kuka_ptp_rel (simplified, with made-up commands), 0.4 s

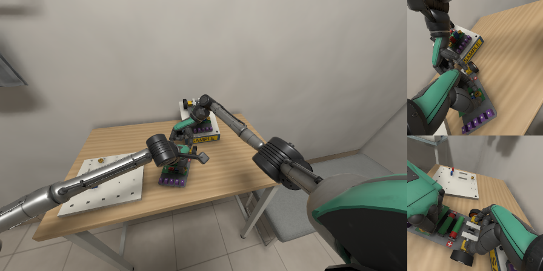R joints 60 24 -36 55 82 -83 -41, 582 -149 901, -29 17 -94, 51 86 0, 36, tips 16 11 124, 15 82 125, 6 43 75, -10 40 66, -21 39 59. L joints 72 15 -84 97 40 -68 52, 461 -122 900, 0 -1 -100, -83 56 0, 6, tips 15 -33 123, 15 -65 125, 7 -43 66, -10 -41 59, -22 -40 54. Torso joints 280. Base. Head -24 34. Camera 117 -35 1346, 70 -34 -63, -41 -91 4

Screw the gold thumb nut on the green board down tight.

R: PTP_REL {A1 0.00, A2 -0.06, A3 -0.07, A4 0.03, A5 -0.08, A6 0.06, A7 0.10}
R: GRIP(35.0)
R: SET_thumb({thumb_x 0.0, thumb_y -1.2, thumb_z -0.3})
L: PTP_REL {A1 -1.52, A2 -8.13, A3 0.41, A4 -4.25, A5 -8.48, A6 -18.23, A7 24.24}
L: GRIP(0.0)
L: SET_thumb({thumb_x 1.6, thumb_y -13.9, thumb_z -3.5})
L: SET_index({index_x 2.5, index_y 14.3, index_z -3.1})
L: SET_middle({middle_x 0.1, middle_y 0.4, middle_z -1.8})
L: SET_ring({ring_x 0.1, ring_y 0.1, ring_z -2.4})
L: SET_little({little_x 0.6, little_y 0.2, little_z -1.2})
